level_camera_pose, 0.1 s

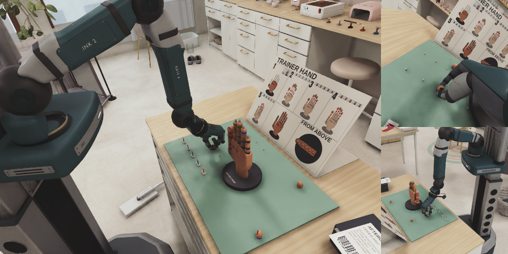R 15 658 772, -4 99 13, 95 0 32, 2, tips 15 33 124, 16 58 125, 7 44 72. Base. Camera 685, -7 58 81, 99 12 0
R504664443496599513595500532002t500500500i500500500m500500500 B500500500

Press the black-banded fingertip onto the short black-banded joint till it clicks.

R504660443496599513595500532000t501511497i502490497m500500497
